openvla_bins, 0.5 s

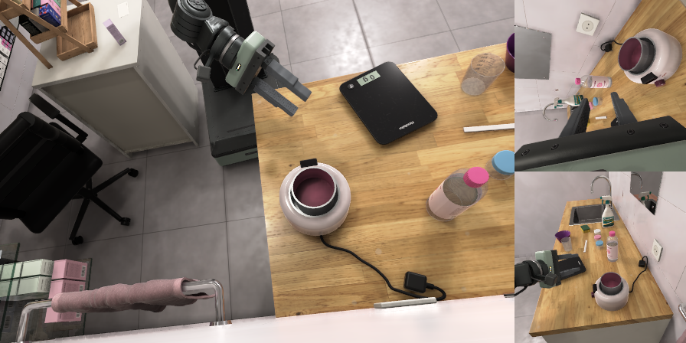R 79 -139 639, 80 59 9, -39 40 83, 42. Camera 1696, -19 -38 -90

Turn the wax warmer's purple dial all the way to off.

137 145 167 130 125 129 97
